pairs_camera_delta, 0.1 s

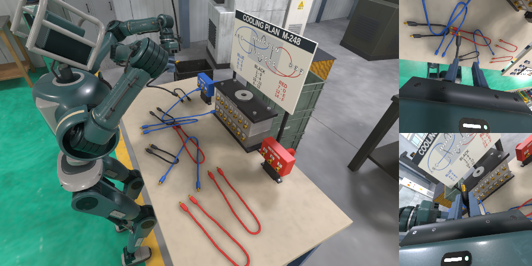R -120 -293 931, 88 3 47, 15 92 -35, 16. L -138 -305 1067, 8 94 32, 58 22 -79, 31. Base. Camera 808, 1 -75 -67

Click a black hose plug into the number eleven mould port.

R: position x=+0 y=+0 z=+0 rotation rx=+0.1 ry=+0.0 rz=+0.0 grip=-16 | L: position x=+0 y=+0 z=+0 | base forward=+0 left=+0 turn_left=+0.0
